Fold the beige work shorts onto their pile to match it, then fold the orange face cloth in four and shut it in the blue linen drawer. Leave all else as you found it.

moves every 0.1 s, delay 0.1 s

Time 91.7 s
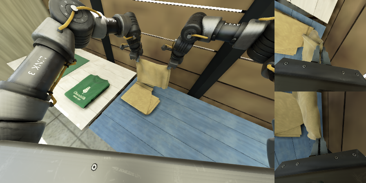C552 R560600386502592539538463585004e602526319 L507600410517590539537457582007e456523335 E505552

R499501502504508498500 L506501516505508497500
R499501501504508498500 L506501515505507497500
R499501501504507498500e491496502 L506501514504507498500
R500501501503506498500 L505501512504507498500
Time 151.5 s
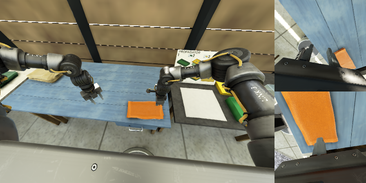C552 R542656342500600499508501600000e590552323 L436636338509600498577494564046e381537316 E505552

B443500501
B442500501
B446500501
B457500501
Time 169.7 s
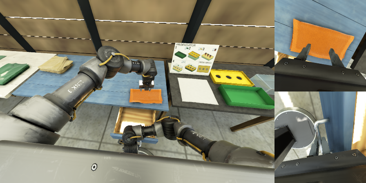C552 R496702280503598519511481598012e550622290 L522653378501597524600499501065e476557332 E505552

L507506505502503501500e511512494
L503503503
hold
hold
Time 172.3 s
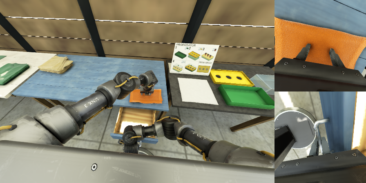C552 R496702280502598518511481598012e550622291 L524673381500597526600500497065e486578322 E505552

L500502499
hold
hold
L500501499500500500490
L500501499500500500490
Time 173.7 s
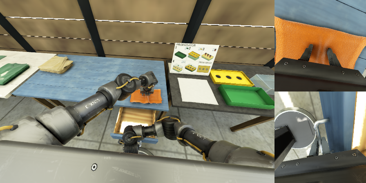C552 R496702280502598518511481598012e550622291 L524674381500597526600500497049e487578322 E505552

hold
hold
hold
L500501499500500500493
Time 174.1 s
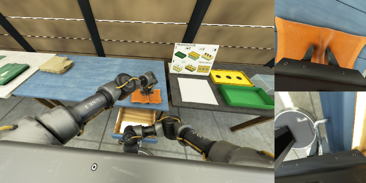C552 R496702280502598518511481598012e550622291 L524674381500597526600500497041e487578322 E505552

hold
hold
hold
L499501500500500500493
hold
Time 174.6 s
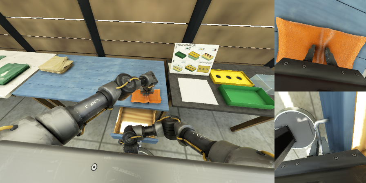C552 R496702280502598518511481598012e550622291 L524674381500597526600500497028e487578322 E505552

hold
hold
L500501499500500500492
hold
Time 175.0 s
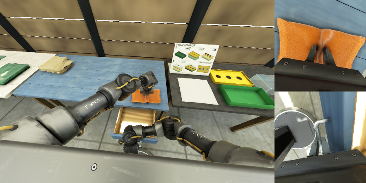C552 R496702280502598518511481598012e550622291 L524674381500597526600500498020e487578321 E505552

hold
hold
L499501499500500500492
hold
hold
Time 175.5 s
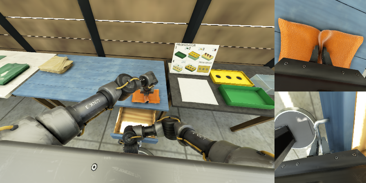C552 R496702280502598518511481598012e550622291 L524674381500597526600500497013e487578321 E505552

hold
L499501499500500500494
hold
hold
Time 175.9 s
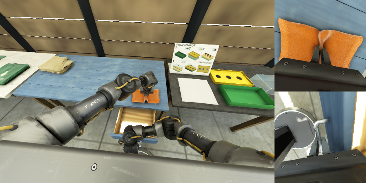C552 R496702280502598518511481598012e550622291 L524674381500597526600500497009e487578322 E505552

hold
L499501499500500500495
L499501499500500500495
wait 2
L500498499
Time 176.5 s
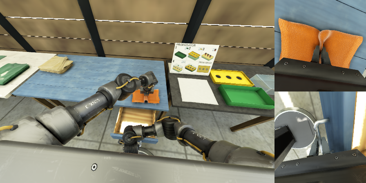C552 R496702280502598518511481598012e550622291 L524674381500597526600501497008e487578322 E505552

L500495499
L499492500
L499489500
L499486499
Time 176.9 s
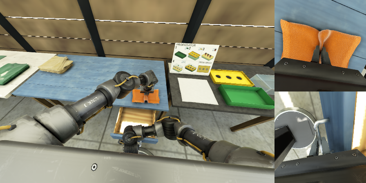C552 R496702280502598518511482598012e550622290 L524671380500597526600501497008e485575324 E505552

L499484499
L500483499
L500481499
L500481498
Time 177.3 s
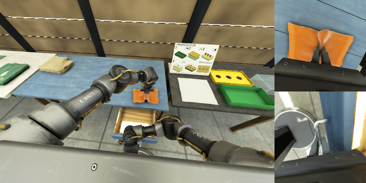C552 R496702280502598518511482598012e550622291 L524664380500597526600501498008e481569327 E505552

L500480498
L499479498
L499478498
L500478498
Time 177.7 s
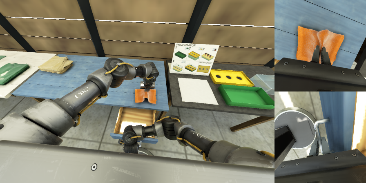C552 R496702280502598518511482598012e550622291 L524656380500597526600501497008e478562330 E505552

L500479497
L500479497
L499480497
L499480497
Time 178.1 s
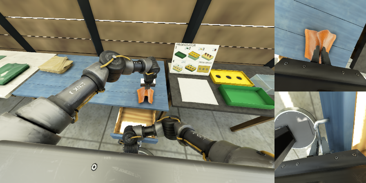C552 R496702280502598518511482598012e550622291 L524648379500597526600501497008e476556332 E505552

L499481497
L500482497
L500484496
L500485497
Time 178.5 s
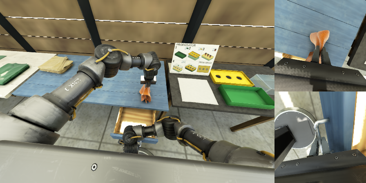C552 R496702280502598518511482598012e550622290 L524640378500597526600501498008e474551333 E505552

L499487497
L499488497
L499490497
L500492498
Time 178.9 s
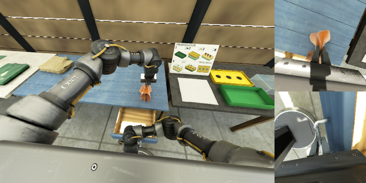C552 R496702280502598518511482598012e550622290 L523636377500597526600501498008e472548334 E505552

L500493498
hold
hold
hold
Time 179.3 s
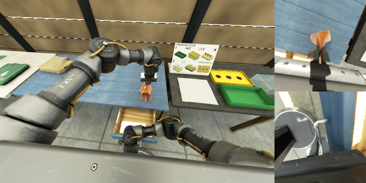C552 R496702280502598518511482598012e550622291 L524634377500597526600501498008e472547334 E505552

L500499499500501499500
hold
hold
hold
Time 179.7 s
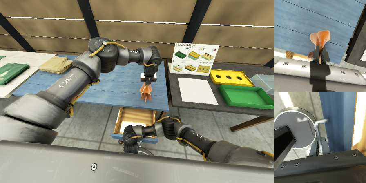C552 R497702280502598518511482598012e550622290 L524634377501597526600500497008e471546334 E505552

hold
hold
hold
hold
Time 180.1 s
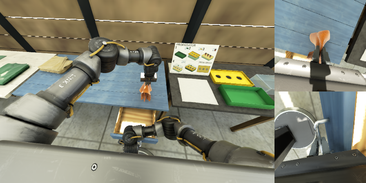C552 R496702280502598518511482598012e550622290 L524634377501597526600500497008e471546334 E505552

hold
hold
hold
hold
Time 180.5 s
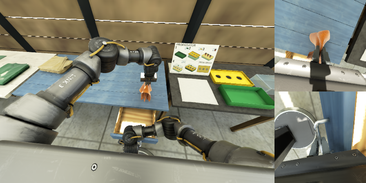C552 R496702280502598518511482598012e550622290 L524634377501597526600500497008e471546334 E505552

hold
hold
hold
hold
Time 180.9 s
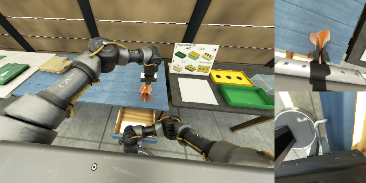C552 R496702280502598518511482598012e550622290 L524634377501597526600500497008e471546334 E505552

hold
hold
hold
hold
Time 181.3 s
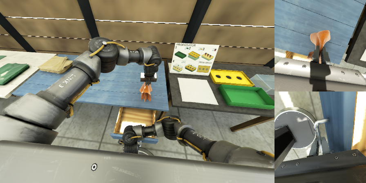C552 R496702280502598518511482598012e550622290 L524634377501597526600500497008e471547334 E505552

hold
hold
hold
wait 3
L499499492500500499500
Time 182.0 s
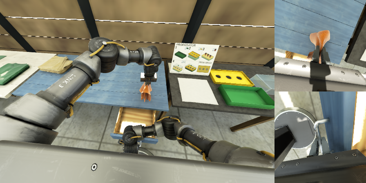C552 R496702280502598518511482598012e550622290 L524634377501597526600500497008e471547334 E505552

L498499484500500498500
L497498478500500497500
L496497475500500497500
L495498472499500496500
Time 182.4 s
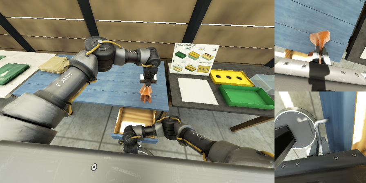C552 R496702280502598518511482598012e550622291 L523634371503596526600497497008e465546336 E505552

L496498469499501495500e481496505
L496499468499501495500e481497504
L495498467499501495500
L495499465499501494500
